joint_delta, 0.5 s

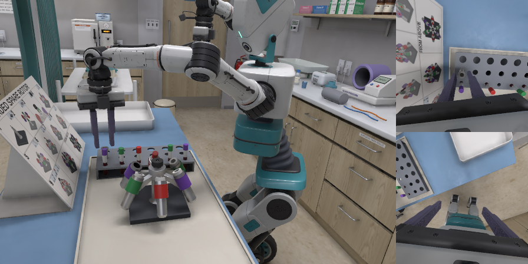R joints 146 1 -96 78 -34 98 -102, 299 58 281, 0 0 -100, 0 -100 0, 128. L joints -39 130 28 71 124 -85 -46, 492 478 100, -1 0 -100, -74 -67 1, 34. Torso joints 262. Base. Camera 13 1221 486, 22 -90 -37, -96 -26 6

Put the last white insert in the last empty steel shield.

L495492496514493517505466 B500500500
